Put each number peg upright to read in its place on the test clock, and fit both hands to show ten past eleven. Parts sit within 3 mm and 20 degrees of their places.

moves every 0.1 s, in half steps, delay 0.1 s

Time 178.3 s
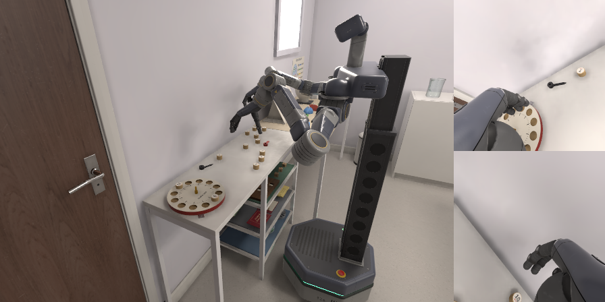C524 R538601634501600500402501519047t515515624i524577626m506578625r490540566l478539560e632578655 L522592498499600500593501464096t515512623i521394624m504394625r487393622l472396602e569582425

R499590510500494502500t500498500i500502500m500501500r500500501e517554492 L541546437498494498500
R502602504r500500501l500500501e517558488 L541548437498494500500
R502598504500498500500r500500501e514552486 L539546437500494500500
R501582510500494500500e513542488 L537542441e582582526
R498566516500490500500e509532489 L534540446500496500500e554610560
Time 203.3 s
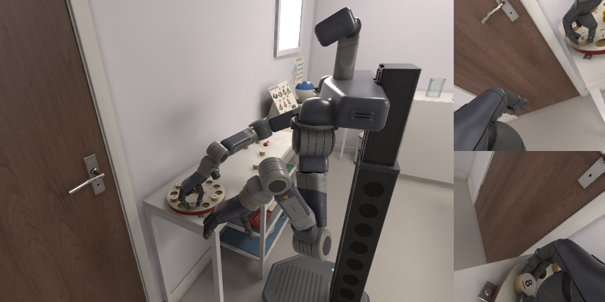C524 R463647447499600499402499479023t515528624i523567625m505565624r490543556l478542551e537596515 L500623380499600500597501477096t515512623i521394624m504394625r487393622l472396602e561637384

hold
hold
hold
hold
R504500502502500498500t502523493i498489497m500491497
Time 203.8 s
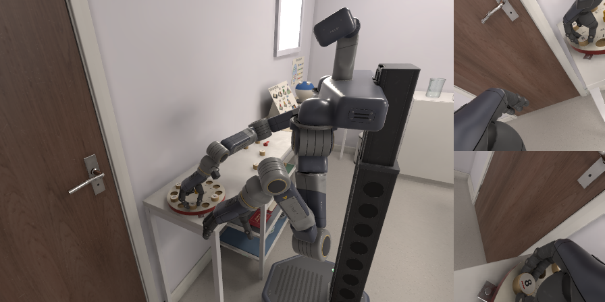C524 R463647447499600500402499479023t516528624i524566625m505565624r490543556l478542551e537596516 L500623380500600500597500477096t515512623i521394624m504394625r487393622l472396602e561637384

R504498502502500496500t500506499i500497500m500498500
Rt500499500i500501500m500501500
R504496500t500498500i500502500m500502500
R504482500t500497500i500503500m500503500
R504466502t500494500i500505500m500505500r500499501l500500501
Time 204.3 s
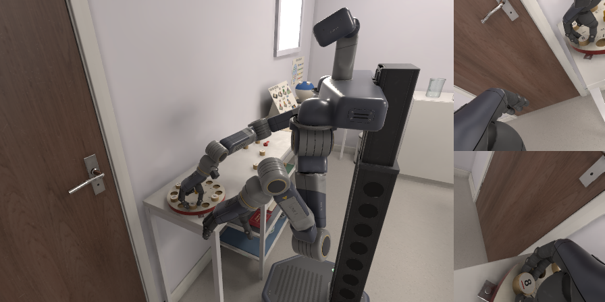C524 R463646447501600500402501479028t516525624i524570625m505567625r490543556l478542551e537596515 L500623380500600500597500477096t515512623i521394624m504394625r487393622l472396602e561637384

R508452513500502500500t500490500i500509500m501511500r500498504l501498503
R514446529500504500500t499492500i499506500m501509500l501497504
R529456555500510500500r500499507l501498506e509492555
R542472582500516500500m501501500r500499505e521504574
R548484595500518500500r500499504e532514581
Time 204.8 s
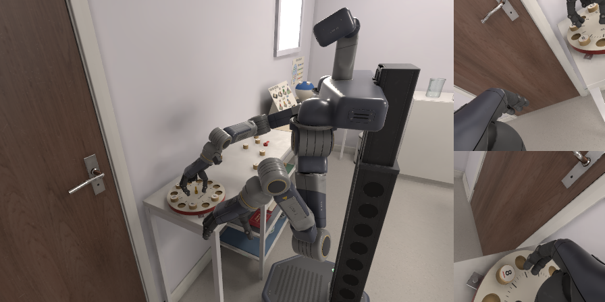C524 R467635456501600500401501484046t515516624i524577625m506578625r490541562l479539556e537593523 L500623380500600500597500477096t515512623i521394624m504394625r487393622l472396602e561637384

R550494597500518500500r500500502l500500502e540520578
R550498595502518500500r500500502l500500502e545520573
R550500595502518498500t500501500r500500502e549520569
R550500595500518498500e554520566
R550500595500518500500e560520563
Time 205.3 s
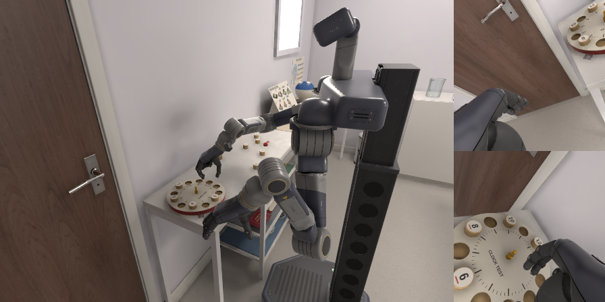C524 R480633482500600500400500501046t515516624i523577625m507577625r490540566l479539559e549598544 L500623380500600500597500477096t515512623i521394624m504394625r487393622l472396602e561637384

R550500597500516500500e563516557
R550500597502516498500e567516554
R550498595502518498500e570514548
R550498595500518500500e574512544
R548500595500518500500e577510541
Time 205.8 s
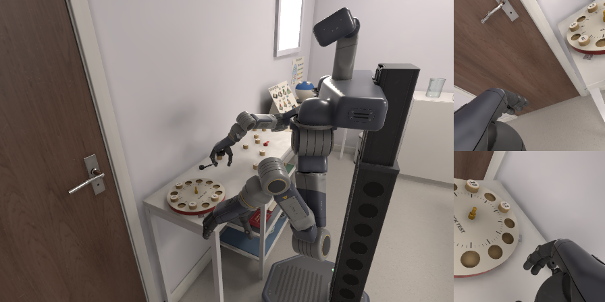C524 R493633508500600500402500518046t515516624i523577625m507577625r490540566l479539560e567603559 L500623380500600500597500477096t515512623i521394624m504394625r487393622l472396602e561637384

R550500595500518498500e579510535
R549498593500518498500e580508529
R547498593502518500500e581506522
R548500595502516500500e583504516
R550500595500516500500e584504512
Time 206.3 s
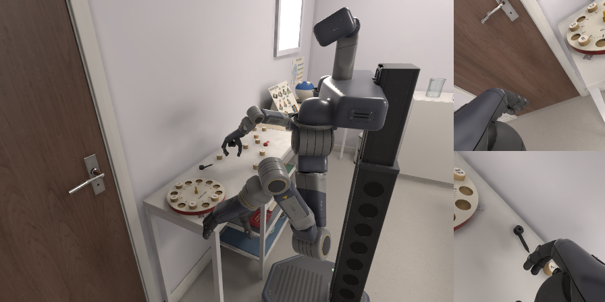C524 R506633534500600500406500534046t515516624i523577625m507577625r490540566l479539560e590606569 L500623381500600500597500477096t515512623i521394624m504394625r487393622l472396602e561637384

R549498593500518500500e577502507
R547498593502518500500e573500501
R547498593502518500500e568500498
R548498595500518500500e566498496
R548498595500518500500e560496493
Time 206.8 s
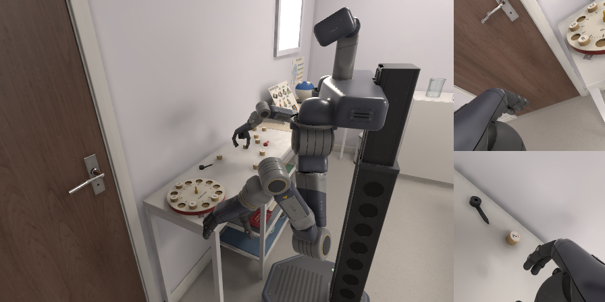C524 R519633560500600500413500549046t515516624i523577625m507577625r490540566l479539560e612606570 L500623381500600500597500477096t515512623i521394624m504394625r487393622l472396602e561637385

R547498593500518500500e553496492
R549498593500518500500e549494490
R549498593502518500500e543494491
R549498593502518500500e536492494
R547500593500518500500e530492494
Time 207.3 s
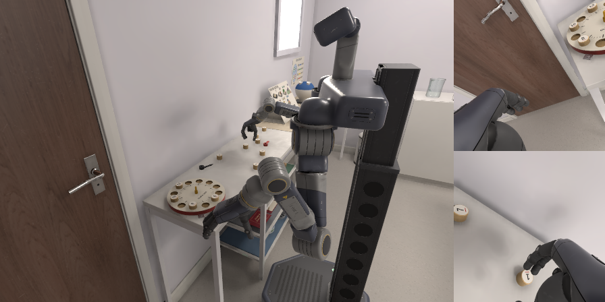C524 R532633586501600500423500563046t515516624i523577625m507577625r490540566l479539560e626605568 L500623381500600500597500477096t515512623i521394624m504394625r487393622l472396602e561637385

R547500593500518500500e526492495
R547504591500516500500e520492496
R544512583500514500500e515498494
R537520570502514500500e509502495
R526530545502510500500
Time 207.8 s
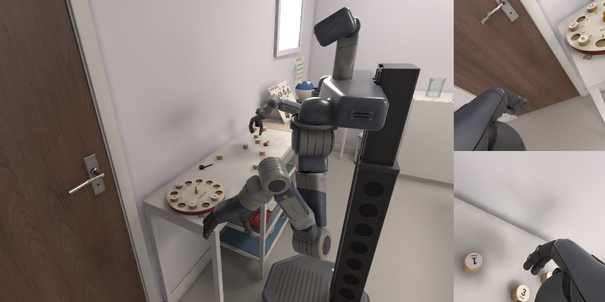C524 R545636612501600500434501575046t515516624i523577625m507577625r490540566l479539560e633604566 L500623381500600500597500477096t515512623i521394624m504394625r487393622l472396602e561637384

R515530524
R505518509502502500500
R502506500
hold
hold
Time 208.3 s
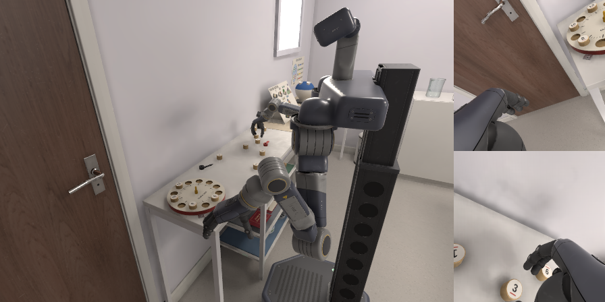C524 R547640616501600501436500577046t515516624i523577625m507577625r490540566l479539560e634605565 L500623381500600500597500477096t515512623i521394624m504394625r487393622l472396602e561637384

hold
hold
hold
R500498496
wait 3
R502516498t500505500i500495500m500496500
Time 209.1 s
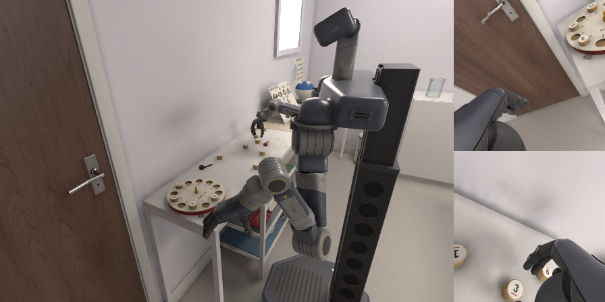C524 R546640615501600501436500577046t515516624i523577625m507577625r490540566l479539560e634606565 L500623381500600500597500477096t515512623i521394624m504394625r487393622l472396602e560637384

R502532498498500502500
R502536498i500495500m500496500
R502532500t500504500i500495500m500496500
R502522498i500495500m500496500
R502508498t500503500i500495500m500496500
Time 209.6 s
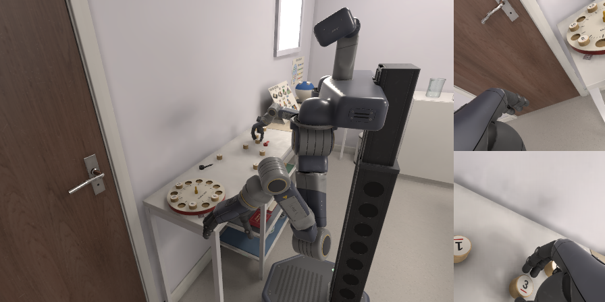C524 R547648615500600500436500577034t515522624i523570625m507572625r490540566l479539560e633609562 L500623381500600500597500477096t515512623i521394624m504394625r487393622l472396602e560637384

Rt500504500i500495500m500496500
Ri500495500m500496500
Rt500499500i500499500m500496500
R500496500m500496500
R500486500m500496500e501488508
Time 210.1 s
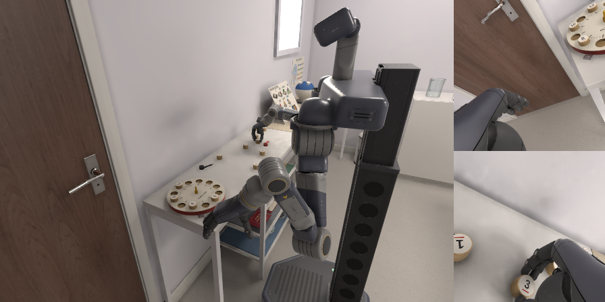C524 R547649615500600500436500577029t515522624i524566626m507566625r490540566l479539560e633610562 L500623381500600500597500477096t515512623i521394624m504394625r487393622l472396602e560637384

R502470498t501508499i500495499m500498500e503482512
R499452492t502522495i499489497m499494497r500500498l500500498e502478516
R494440485t502523494i499489497m499493497r500500497l501500497
R477442460500496500500t502524493i498488496m499491496
R462454434500494500500t502524493i498487496m500490496r500500497l501501497
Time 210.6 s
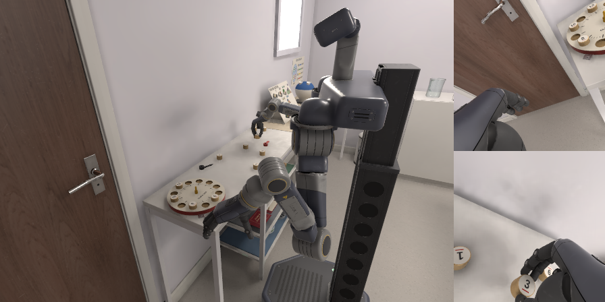C524 R545638613500600500436500577024t515525624i524565625m506565625r490540564l479539558e634606565 L500623381500600500597500477096t515512623i521394624m504394625r487393622l472396602e560637384

R454472415500494500500r500500497e475494513
R448486405500494500500l500500498e469500512
R446494404500492500500t503527491i497485495m500488495r500500497l500500498e459506511
R446498404500492500500t503530489i497483494m499486494l500500498e451508510
R446500402500494498500t504533487i497482494m499485493r500501497l500501498e447506512
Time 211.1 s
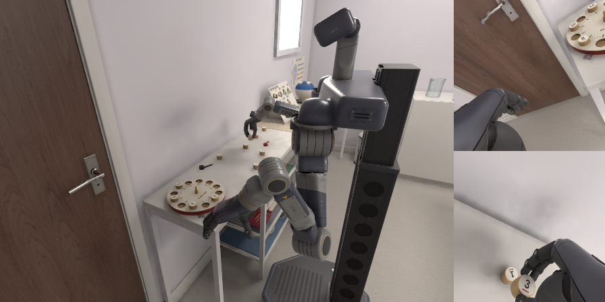C524 R531633589500600500431500572024t515526624i524565625m506565625r490540560l479540554e626605568 L500623381500600500597500477096t515512623i521394624m504394625r487393622l472396602e560637384

R446500402500494500500i497482493l500501498e437504512
R446500404498492500500l500501498e432504508
R448498404498492500500t503532487i497481493r499501498e424502505
R446498404500492500500e418500502
R446500404500492500500e413498496
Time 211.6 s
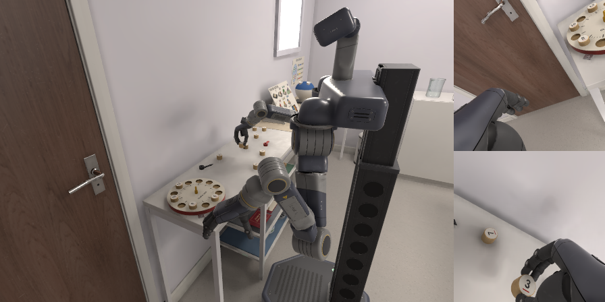C524 R516633563500600500426500567023t515526624i523565625m505565625r490541557l478541551e609606570 L500623381500600500597500477096t515512623i521394624m504394625r487393622l472396602e561637384

R446500404500494500500r500502499l500501499e408498491
R448498404500494500500e406496485
R446498404500492500500e407494477
R446498404500492500500e408492469
R446500404500492502500e409490463
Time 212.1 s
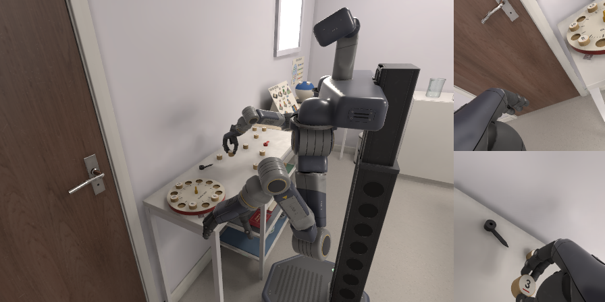C524 R501633536501600500422501562023t515526624i523565625m505565625r490543556l478542550e583605567 L500623381500600500597500477096t515512623i521394624m504394625r487393622l472396602e561637384

R448500404498492502500e412488456
R448498404498494500500e415488450
R448498404500494500500e418486441
R446502406500492502500e426484438
R449506407500492502500e436486435
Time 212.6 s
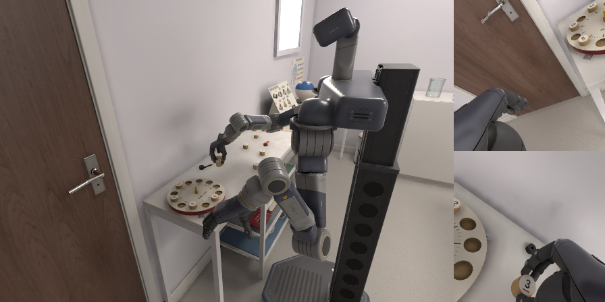C524 R486633509501600500418501557023t515526624i523565625m505565625r490543556l478542550e559602554 L500623380500600500597500477096t515512623i521394624m504394625r487393622l472396602e561637384

R456518417498494502500e448492438
R464530432498494502500
R479538462
R494538487
R502524500
